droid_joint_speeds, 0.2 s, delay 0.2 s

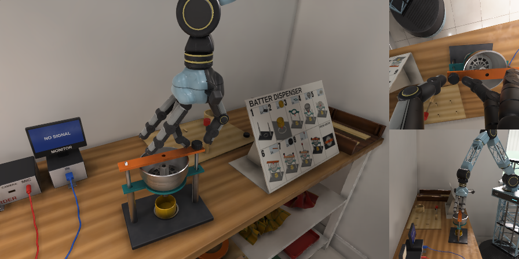R joints 34 30 35 115 -26 43 -23, 639 -62 228, -1 -1 -100, 77 64 -1, 34, tips 0 -30 176, 30 118 163, 0 28 178, -30 124 157. Torso joints 546. Camera 465 406 520, 32 -82 -47, -93 -37 2

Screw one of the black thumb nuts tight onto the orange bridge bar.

[0.33, 0.17, 0.48, 0.02, -0.43, 0.15, -1.52, 0.78, 0.000, 0.000, 0.000, 0.000, 0.000, 0.000, 0.000, 0.000, 0.000, 0.000, 0.000, 0.000, 0.000]
